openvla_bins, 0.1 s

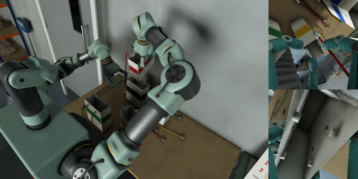R 50 -155 849, 6 34 94, 74 61 -27, 63, tips 0 -50 146, 29 18 144, -27 23 145. L -82 -23 994, 40 80 44, 80 -54 26, 39, tips 0 27 133, 24 -14 133, -24 -14 132. Base. Camera 1801, 6 -73 -68

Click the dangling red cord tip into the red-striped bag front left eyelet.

128 128 128 128 128 128 86 128 128 128 128 128 128 128 128 128 132 133 131 129 127 128 53 128 128 128 128 128 128 128 128 128 128 128 128
